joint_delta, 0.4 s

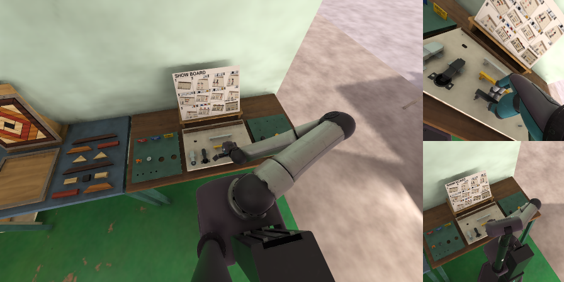R joints 66 80 43 141 12 -57 -72, 356 -21 945, 0 0 -100, 100 0 0, 8, tips 15 36 124, 23 59 125, 6 59 125, -10 43 56, -22 42 51. Torso joints 883. Base. Head -12 60. Camera 7 139 1752, 49 -10 -87, -20 -98 0

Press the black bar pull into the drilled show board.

R502508491496488499501492t502514495i498492497m500493497r500499500l500500500
